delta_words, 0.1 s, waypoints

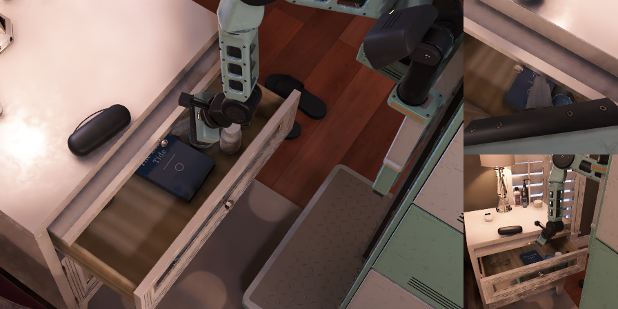R -43 1474 886, -62 77 13, -9 -23 97, 0. Camera 2216, 5 87 49, 100 -6 0

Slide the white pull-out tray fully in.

R left 45 away 29 tipaway 1 tipleft 1
